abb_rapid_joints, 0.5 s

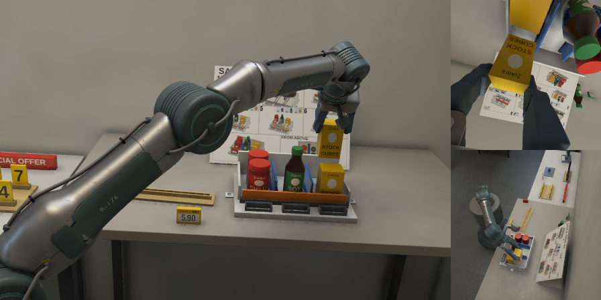R joints 85 50 37 33 70 -59, 226 -794 190, 55 -33 -77, 53 85 1, 57. Torso joints 22. Base. Camera -615 10 581, 78 -49 -38, -51 -86 5
MoveAbsJ [85.2,50.5,36.6,33.4,70.2,-58.6], vmax, fine, tool0;
g_MoveTo 57.5;
Set_torso [21.9];
Set_base [0.0,0.0,0.0];

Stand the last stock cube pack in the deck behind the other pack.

MoveAbsJ [85.1,49.1,47.8,35.5,61.7,-64.8], vmax, fine, tool0;
g_MoveTo 52.9;
Set_base [0.2,-0.2,0.0];
